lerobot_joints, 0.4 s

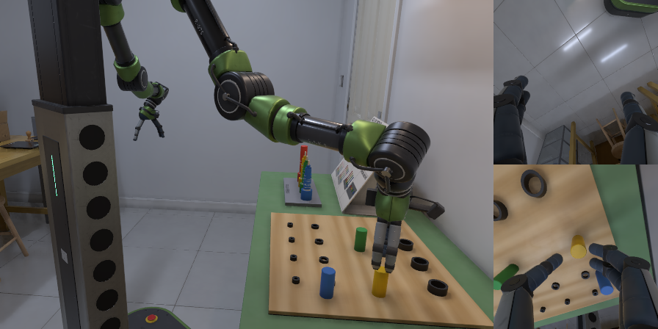R joints 88 30 56 38 -97 74, 172 -752 90, 0 0 -100, -94 -34 0, 37, tips 0 -27 145, 12 27 147, -12 27 146. L joints 41 32 53 -27 -115 -46, 442 592 99, 0 0 -100, -100 0 0, 126, tips 0 75 145, 12 -74 147, -12 -74 147. Torso joints 765. Base. Camera -451 -983 433, 69 68 -26, 70 -71 2
{"right_j1.pos": 87.5, "right_j2.pos": 29.6, "right_j3.pos": 55.5, "right_j4.pos": 38.4, "right_j5.pos": -97.5, "right_j6.pos": 73.6, "right_grip.pos": 29, "right_thumb_x.pos": 0.0, "right_thumb_y.pos": -27.3, "right_thumb_z.pos": 145.1, "right_index_x.pos": 11.5, "right_index_y.pos": 26.7, "right_index_z.pos": 146.6, "right_middle_x.pos": -11.5, "right_middle_y.pos": 26.7, "right_middle_z.pos": 146.2, "left_j1.pos": 40.8, "left_j2.pos": 32.3, "left_j3.pos": 52.6, "left_j4.pos": -27.5, "left_j5.pos": -114.7, "left_j6.pos": -45.7, "left_grip.pos": 100, "left_thumb_x.pos": 0.0, "left_thumb_y.pos": 75.2, "left_thumb_z.pos": 145.4, "left_index_x.pos": 11.5, "left_index_y.pos": -74.1, "left_index_z.pos": 146.5, "left_middle_x.pos": -11.5, "left_middle_y.pos": -74.1, "left_middle_z.pos": 146.5, "t1.pos": 765.0, "forward.pos": 0.0, "left.pos": 0.0, "turn_left.pos": 0.0}

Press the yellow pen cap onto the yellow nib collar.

{"right_j1.pos": 87.7, "right_j2.pos": 30.1, "right_j3.pos": 54.6, "right_j4.pos": 38.2, "right_j5.pos": -97.0, "right_j6.pos": 73.1, "right_grip.pos": 30, "right_thumb_x.pos": 0.0, "right_thumb_y.pos": -27.6, "right_thumb_z.pos": 145.0, "right_index_x.pos": 11.5, "right_index_y.pos": 26.0, "right_index_z.pos": 146.6, "right_middle_x.pos": -11.5, "right_middle_y.pos": 26.1, "right_middle_z.pos": 146.2, "left_j1.pos": 40.8, "left_j2.pos": 32.3, "left_j3.pos": 52.6, "left_j4.pos": -27.5, "left_j5.pos": -114.7, "left_j6.pos": -45.7, "left_grip.pos": 100, "left_thumb_x.pos": 0.0, "left_thumb_y.pos": 75.2, "left_thumb_z.pos": 145.4, "left_index_x.pos": 11.5, "left_index_y.pos": -74.1, "left_index_z.pos": 146.5, "left_middle_x.pos": -11.5, "left_middle_y.pos": -74.1, "left_middle_z.pos": 146.5, "t1.pos": 765.0, "forward.pos": 0.0, "left.pos": 0.1, "turn_left.pos": 0.0}
